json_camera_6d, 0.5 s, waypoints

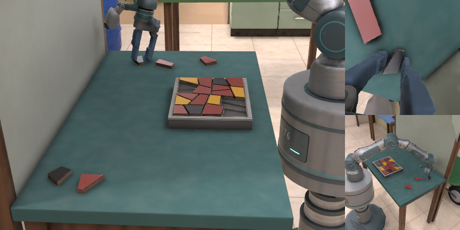R -133 -213 1713, -22 92 33, -88 -4 -46, 37. Base. Camera 604, -2 -89 -45
{"arm": {"position": [-0.133, -0.213, 1.713], "rotation": [0.411, 0.394, -0.822, -0.885, -0.045, -0.464], "gripper": 0.037}, "base": [0.000, 0.000, 0.000]}

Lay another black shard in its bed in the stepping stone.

{"arm": {"position": [-0.133, -0.205, 1.717], "rotation": [0.412, 0.394, -0.822, -0.884, -0.044, -0.465], "gripper": 0.037}, "base": [0.000, 0.000, 0.000]}
